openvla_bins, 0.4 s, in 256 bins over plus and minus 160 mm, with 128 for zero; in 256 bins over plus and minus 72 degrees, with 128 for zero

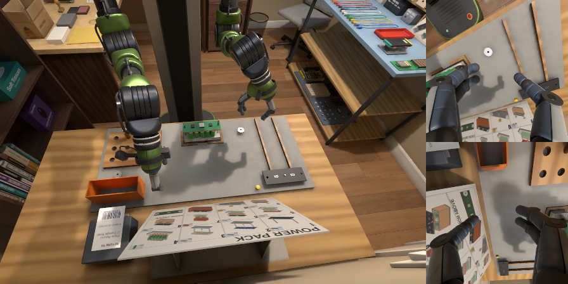R -156 94 571, -3 54 84, -12 -84 54, 64, tips 0 -41 146, 12 40 146, -12 39 147. L 150 -106 709, -4 55 84, 92 36 -18, 59, tips 0 39 145, 12 -38 147, -12 -38 147. Base. Camera 688, 3 -55 -84

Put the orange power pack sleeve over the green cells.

127 128 128 128 128 128 130 128 128 128 128 128 128 128 128 128 127 128 128 128 128 128 121 128 128 128 128 128 128 128 128 128 127 45 128
